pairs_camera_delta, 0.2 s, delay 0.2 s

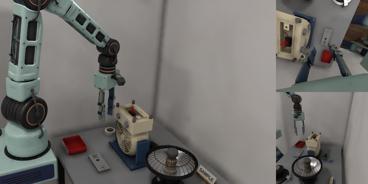R -130 85 1276, -6 91 41, -50 32 -80, 48. Base. Camera 841, 7 -91 -40

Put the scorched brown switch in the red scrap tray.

position x=+80 y=-53 z=+43 rotation rx=+2.6 ry=-39.7 rz=-17.4 | base forward=+0 left=+0 turn_left=+0.0
